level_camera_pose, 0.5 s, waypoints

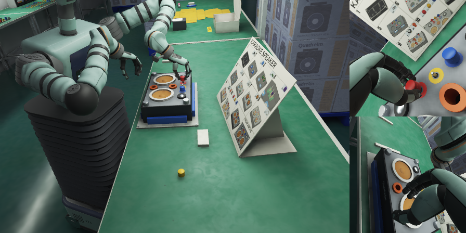R -216 430 1001, 0 100 0, 74 0 67, 34, tips 13 16 104, 18 63 105, 4 63 105. L -11 502 1088, 3 100 2, -100 3 5, 15, tips 13 -24 104, 19 -51 106, 3 -52 105. Base. Camera 612, -5 54 84, 100 9 0
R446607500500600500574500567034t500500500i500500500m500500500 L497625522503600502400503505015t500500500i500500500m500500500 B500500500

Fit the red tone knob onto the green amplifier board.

L497628522503600502400503505000t501489497i498509497m500503499
